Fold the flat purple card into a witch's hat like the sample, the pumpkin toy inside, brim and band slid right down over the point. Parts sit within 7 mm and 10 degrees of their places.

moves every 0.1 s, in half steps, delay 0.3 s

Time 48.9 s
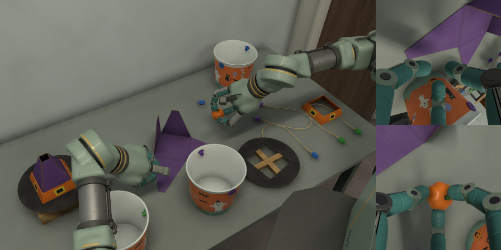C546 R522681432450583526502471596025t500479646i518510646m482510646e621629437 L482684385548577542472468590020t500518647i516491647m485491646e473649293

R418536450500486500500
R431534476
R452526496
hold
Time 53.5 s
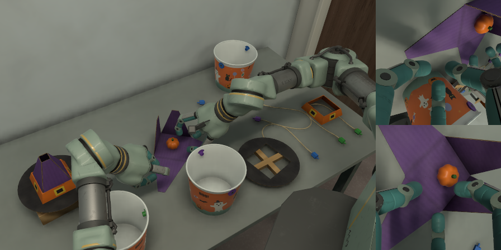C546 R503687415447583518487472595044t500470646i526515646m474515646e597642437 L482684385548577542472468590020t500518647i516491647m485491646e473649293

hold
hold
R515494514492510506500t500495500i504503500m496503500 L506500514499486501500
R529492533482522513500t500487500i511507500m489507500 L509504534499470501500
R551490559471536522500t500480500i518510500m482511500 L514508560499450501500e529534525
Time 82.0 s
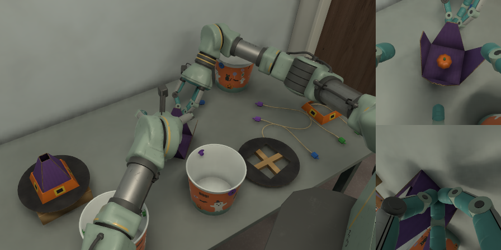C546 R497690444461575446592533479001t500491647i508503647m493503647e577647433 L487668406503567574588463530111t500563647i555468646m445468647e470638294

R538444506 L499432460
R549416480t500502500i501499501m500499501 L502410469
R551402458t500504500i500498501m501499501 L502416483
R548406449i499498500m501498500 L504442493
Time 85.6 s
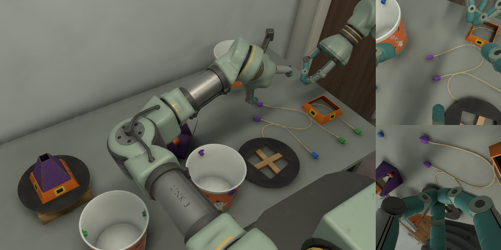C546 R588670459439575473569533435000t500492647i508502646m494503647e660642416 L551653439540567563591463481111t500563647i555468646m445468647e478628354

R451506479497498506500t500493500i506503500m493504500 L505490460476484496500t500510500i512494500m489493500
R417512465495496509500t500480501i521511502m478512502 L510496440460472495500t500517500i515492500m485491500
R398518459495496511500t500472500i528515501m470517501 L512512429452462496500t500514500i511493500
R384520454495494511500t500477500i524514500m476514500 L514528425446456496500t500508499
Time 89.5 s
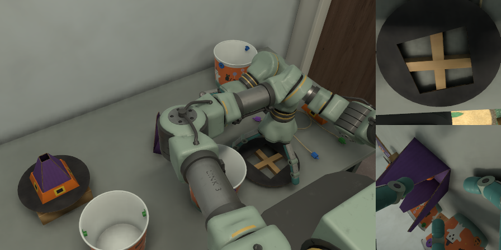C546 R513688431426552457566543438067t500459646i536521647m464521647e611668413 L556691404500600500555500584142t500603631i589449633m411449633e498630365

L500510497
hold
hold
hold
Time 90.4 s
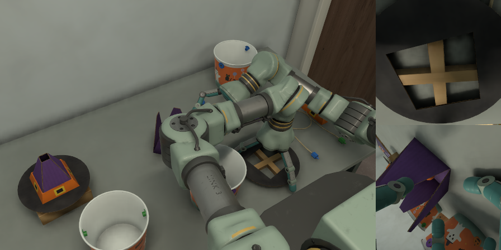C546 R513688431426552457566543438067t500459646i536521647m464521647e611668413 L556698404500600500555500584142t500600635i588449634m412449634e499634364

Lt500499500i495503503m504503503
L500498497t500497500i491505504m508505504
Lt500494502i489507506m511506505
Lt500493503i490506505
L500494497
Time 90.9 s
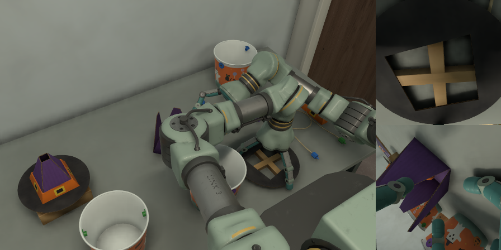C546 R513688431426552457566543438067t500459646i536521647m464521647e611668413 L556698404500600500555500584142t500590643i580454640m420454640e499634364

L499470499m509505504
L496440499500500497500
L483402500503494494500
L470376499503488491500
L458360501504482490500e454430487
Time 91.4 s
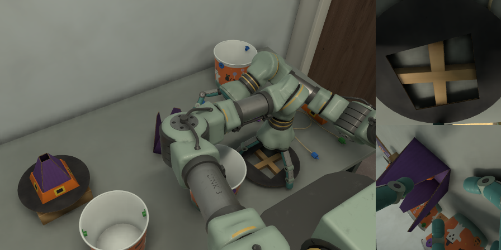C546 R513688431426552457566543438067t500459646i536521647m464521647e611668413 L556696404500600500555500584142t500590642i579455641m421455641e499634364

L455356501504480490500
L452354501504480490500
L451356503504480490500
L441362504505480489500
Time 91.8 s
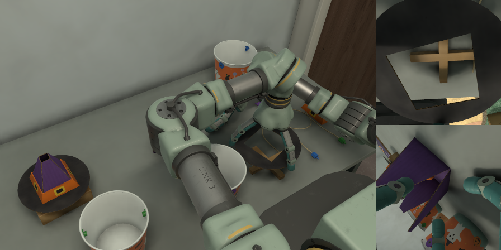C546 R513688431426552457566543438067t500459646i536521647m464521647e611668413 L552680405503600501550497586142t500590642i579455641m421455641e493623363

L425374506505480489500
L401394508504478487500
L381412512504480487500
L369428513503480489500
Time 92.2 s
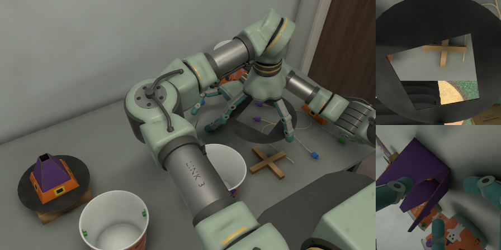C546 R513688431426552456566543438067t500459646i536521647m464521647e611668413 L543654406510599505538491592142t500590642i579455641m421455641e486610359

R498498496e489504497 L363438514503480489500e441478449
R493498493 L362444515503480489500t500492503m508505504
R484500488 L363456514504478487500
R477498484 L372492513502478486500
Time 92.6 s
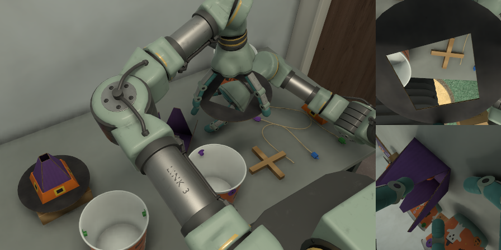C546 R513688431426552457566543438067t500459646i536521647m464521647e611668413 L524640409516598509527487596142t500590642i579455641m421455641e475602351

R474500481 L383538510502478486500
R477498484 L403588510501478487500
R481498488 L421616508501480487500
R488498492 L436630506501480487500
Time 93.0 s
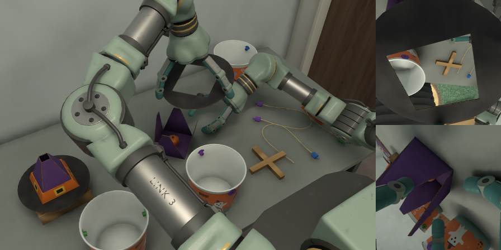C546 R511688430426552456566543438067t500459646i536521647m464521647e609669412 L503634412522597512514484598142t500589642i579454641m421455641e466600343

L446628504503482489500
L463608501501488493500i491506504
L482582499e498566496
R501496496 L494546497e503540500
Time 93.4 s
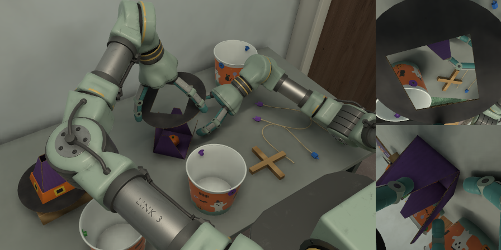C546 R508688428426552457566543438067t500459646i536521647m464521647e606669411 L489653414528595515501484599142t500589642i579454641m421455641e460613338

L501522499500498500500
hold
hold
hold
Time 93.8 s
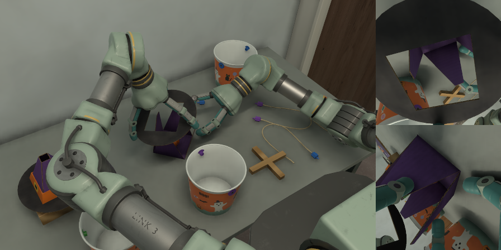C546 R507688428426552457566543439066t500459646i536521647m464521647e606669411 L486666414530594517497483599142t500589642i579455640m421455641e458624335

hold
hold
R501498499
R503498500 L504496498
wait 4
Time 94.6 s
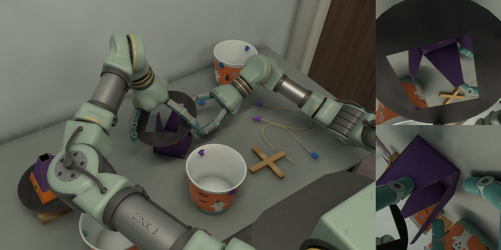C546 R508688428426552457566543438066t500459646i535521647m464521647e606669411 L486667414530594517496483599142t500589642i579455640m421455641e458625335

R500498494 L501508496
R500498492 L500518494i492506505m508504504
R495498490500502503500 L500530494
R493498490i501500500 L500532494
L501530496
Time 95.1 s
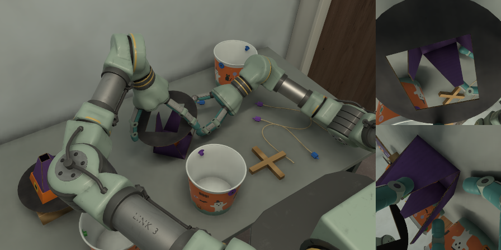C546 R508688428426552457566543438066t500459646i535521647m464521647e606669411 L486667414530594517496483599142t500589642i579455640m421455641e458625336

R497498494500500500500 L501524499
L503516506
Ri501501500 L505508513
L508502521501502501500
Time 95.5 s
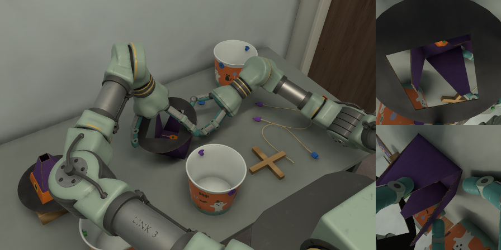C546 R507688427425551457565543438066t500459646i535520646m464521647e606670410 L486672414530594517496483599142t500589642i580455641m421454641e457628335

L511500527
L518498528t501492503
L525496523
Ri502502500 L532494516
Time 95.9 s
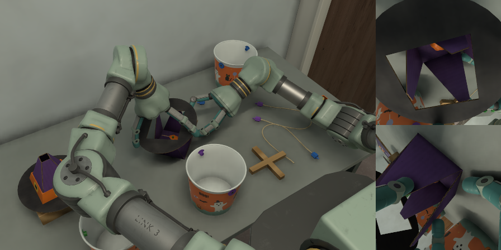C546 R507689427426552457566543438066t500459646i535520646m464521647e606670410 L486674415530594517497483599142t500589642i580455641m421454641e459630336

Ri502502501 L536494512
L536494509
R500498497 L537494508
R494498494 L533494506
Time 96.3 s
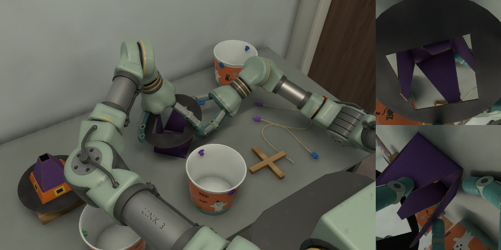C546 R507689427426551457566543438066t500459646i535520646m464521647e606670410 L490674420529594517497483598142t500588642i580455641m421454641e462629340

R491498492 L528494505
R486498489i502502500 Lt501492503i491505504
R486498489
hold
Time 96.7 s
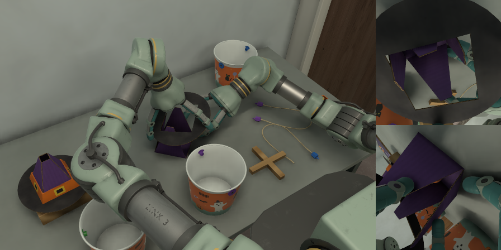C546 R506688427426551457566543438066t500459646i536520647m464521647e606670410 L496674422529594517497483598142t500588642i580455641m421454641e464629343

hold
R497498494i501501499
hold
hold
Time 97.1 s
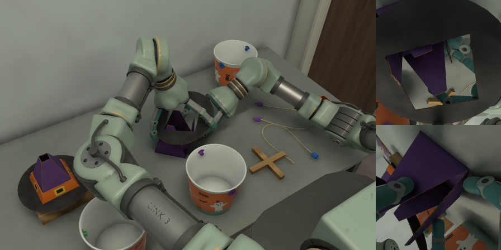C546 R504688426426552457566543438067t500459646i536521647m464521647e604670410 L497673422529594517497483598142t500588642i580454640m421454640e465629344

hold
hold
L501502499t501493503i490505505m507505504
Ri502501501 L501508499
L500514497
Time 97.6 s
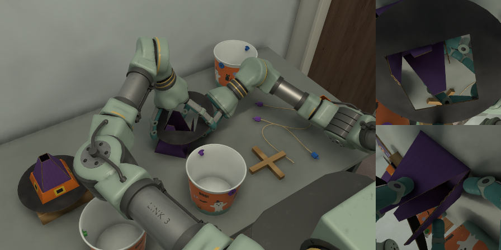C546 R504688426426552457566543438067t500459646i536521646m464521647e604670410 L497673422529594517497483598142t500588642i580454640m421454640e465629344

R501498499 L496516496
R511496503 L493514496
R521496509i501500500 L491510497
R537494519 L491506497499500501500
R549492527 L490504496497500503500
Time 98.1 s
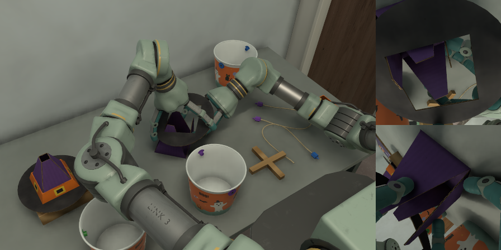C546 R504688426426552457566543438067t500459646i536521647m464521647e604670410 L497675422529594517497483598142t500588642i579454640m420454640e465630343

R557490532 L489506497493500510500
R559486531i499500500 L489512497489500520500t501493503i492506504m509504504
R559470528504496501500 L489522497485500527500
R559448525511492503500 L489530497482500533500
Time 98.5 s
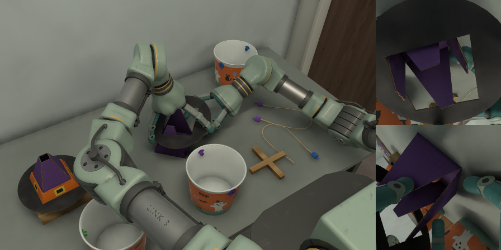C546 R509688428426551457566543438067t500459646i536521647m464521647e608670411 L496677422529594517497483599142t500588642i579454641m420454640e465631343

R566420527518488504500e538458530 L489540497482500533500
R574400529523486502500 L490546499482500530500
R583388532526484502500 L493552496486500523500
R586384532528482502500 L497552497491500516500
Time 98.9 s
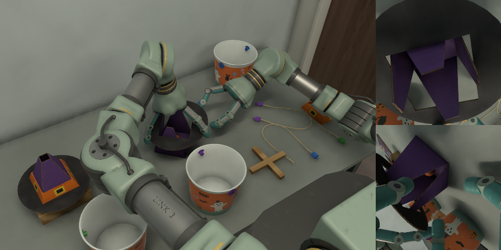C546 R517686433426552457566544439067t500459646i536521647m464521647e615667414 L494680422519598511499489599142t500588642i579454640m421454640e469628347

R587382530527482504500 L497550497496500510500
R589384532528482505500 L498546496
R597394534527482504500 L498538496
R600412531527482504500 L498528496
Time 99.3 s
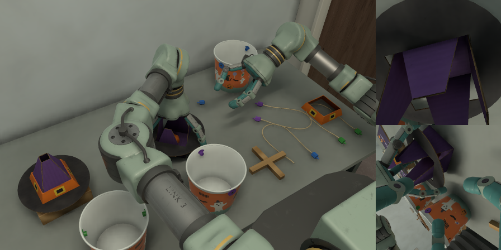C546 R529670438428556458569552450067t500459646i536521647m464521647e624657420 L491688422503600501500499600142t500588642i579454640m421453640e474628352

R577440523520486502500 L500518497t501492503m507505504
hold
hold
hold
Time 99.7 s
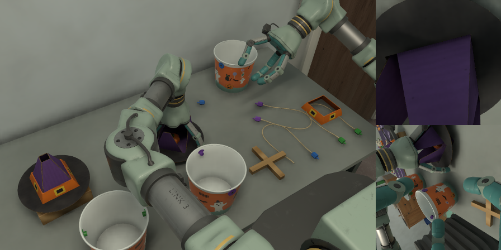C546 R547651445432561461573561469067t500459646i536521647m464521647e634643424 L491696422500600501500499600142t500589642i579454640m421454640e476631352

R499498499
hold
hold
L500498497500500500500
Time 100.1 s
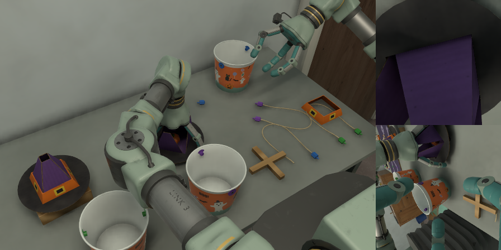C546 R552647447432563461573563474067t500459646i536521647m464521647e637640424 L491696422501600502500498600142t500589641i578455641m420455640e476632352

hold
hold
hold
L500496497500500500500t501491504i493505504m509503504
hold
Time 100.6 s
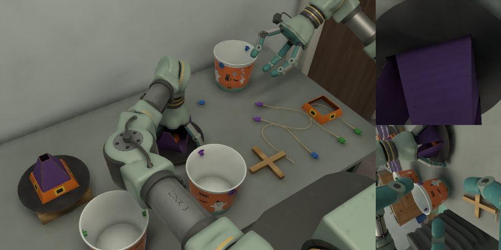C546 R552648447433563461573563474067t500459646i536521647m464521647e638640424 L491696422501600502500498600142t500589642i578454641m420455640e475632352

L500498497
hold
L500498497500500500500
hold
hold
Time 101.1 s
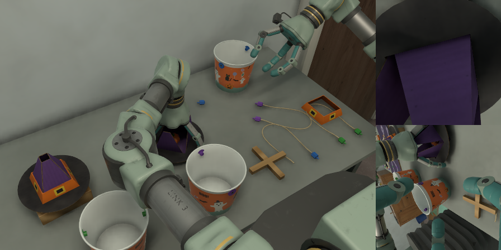C546 R552648447433563461573563474067t500459646i536521647m464521647e638640424 L491696422502600503500497600142t500588642i579454640m421454640e475632351

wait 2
R543490507508494500500t500492500i507503500m494504500 Lt500496502i496503503m504502503
R585482520517486500500t500484500i514508500m486508500 Lt500499500i499500500m501500500
R625476531524482501500t500481500i517509500m483510500 Lt500501499i501499499m499499499
R637476533527478501500m488507500 Lt500503498i502499498m498499498
R641478534527478501500 Lt500504497i503498497m497498497
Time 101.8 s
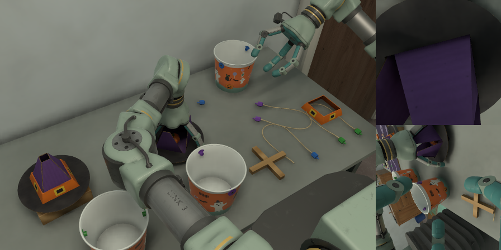C546 R555647447433564462574563477075t500454647i539523647m461522647e638639424 L491696422502600503500497600142t500589642i579454640m420453640e475632351

R640480533524478501500 L498494496499500501500t500509494i507496495m493496495
R638490532526478502500 L500476494494498503500t500511492i508496495m491495494
R634508528527476501500 L498452493i507497496m494497496
R608548517528474502500 L501414493t500505496m497499498
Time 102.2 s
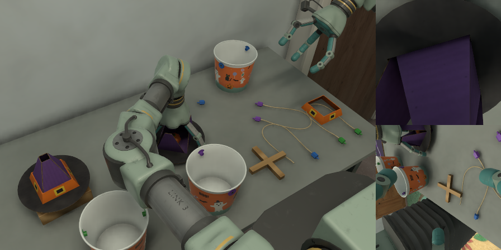C546 R577644454437569464575566495107t500438647i553530647m447531647e651631422 L491696422502600502500498600142t500593639i582452638m417452637e475632352

R576588504527472501500 L500380494
R546622492525474499500 L500358494i501499499
R529636486525474499500 L498358496
R522636485523478499500 L498396496
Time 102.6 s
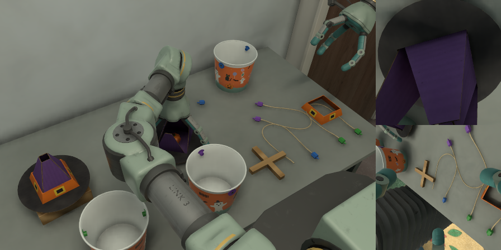C546 R598648458441573466574566515107t500438646i554530647m447531647e662624418 L491688422500600500499500600142t500603632i590448633m410448633e475627352

R517626485520480499500e512556481 L501442496
R511600488e504548487
R504570493507494501500e498534493 L500494497
R500538494e496518499
